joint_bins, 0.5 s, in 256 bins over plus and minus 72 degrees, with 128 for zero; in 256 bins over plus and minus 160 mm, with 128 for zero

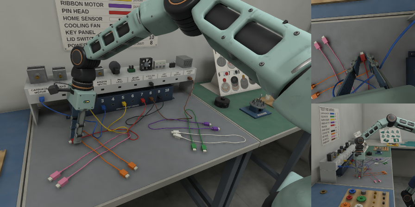R joints 15 68 40 68 -27 53 -71, 653 128 827, 0 25 -97, 100 0 0, 26. Torso joints 372. Base. Camera 86 258 1263, 66 -58 -49, -63 -77 6

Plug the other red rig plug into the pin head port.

128 128 128 128 128 128 128 0 128 128 128 128
